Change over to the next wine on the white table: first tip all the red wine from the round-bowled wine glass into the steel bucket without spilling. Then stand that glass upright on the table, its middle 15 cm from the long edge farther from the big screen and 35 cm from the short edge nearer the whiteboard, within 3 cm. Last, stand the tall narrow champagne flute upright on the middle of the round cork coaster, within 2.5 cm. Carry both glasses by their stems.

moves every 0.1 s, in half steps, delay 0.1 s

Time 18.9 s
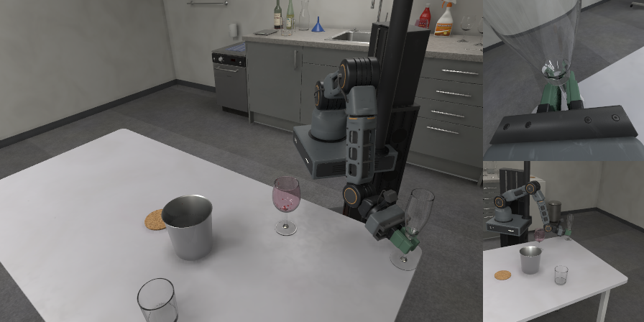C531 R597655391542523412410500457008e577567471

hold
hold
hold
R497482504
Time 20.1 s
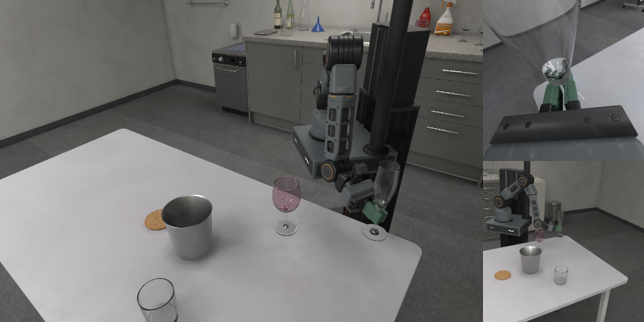C531 R578644412539523411408500460007e563551484

R411490587500504500500
R407490585500506500500
R406492581500506500500
R403494578500508500500
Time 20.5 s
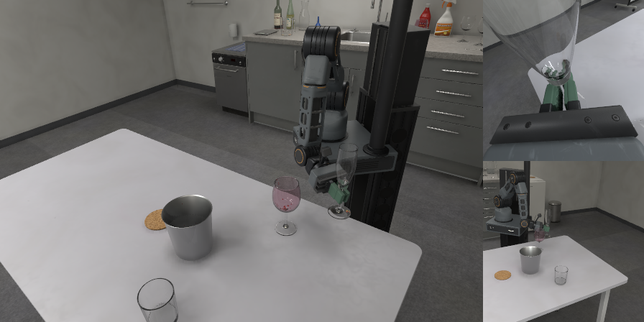C531 R558641431535523409407499464007e549547495

R399494573500510500500
R393496566500510500500
R386498557500512500500
R380502543500514500500
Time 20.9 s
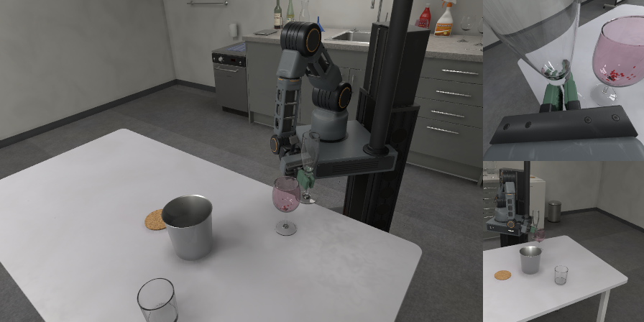C531 R536640447529523407404499470007e536547508

R377502530500516500500
R371504515500520500500
R369506503500522500500
R369506493500522500500
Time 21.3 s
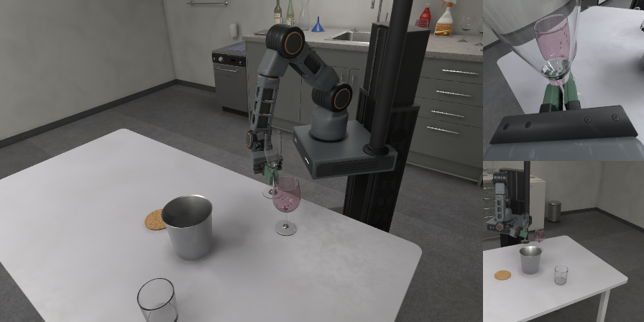C531 R509641452517522404401500483007e527551514

R369506484500522500500
R369506480500524500500
R371506481500524500500
R371504481500524500500
